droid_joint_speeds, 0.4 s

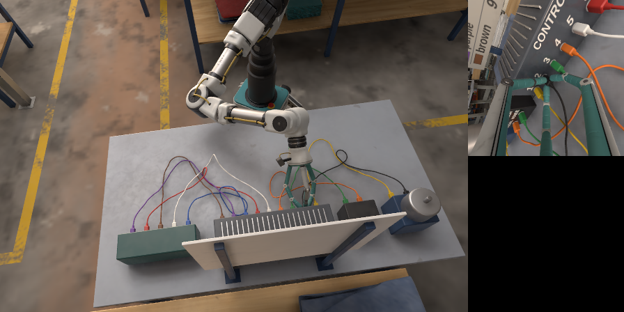R joints -20 63 48 110 -148 77 50, 502 -730 60, 47 -64 -61, -36 49 -79, 12, tips 0 -5 197, 13 9 199, -13 9 199. Torso joints 220. Base. Camera 505 -1121 1039, -27 40 -87, 88 47 -6

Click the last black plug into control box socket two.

[0.00, 0.00, 0.03, 0.03, 0.01, 0.04, -0.01, 0.83, 0.000, -0.033, 0.006, 0.020, 0.007, 0.001, -0.013, 0.005, 0.001, 0.000, 0.000, 0.001, 0.000]
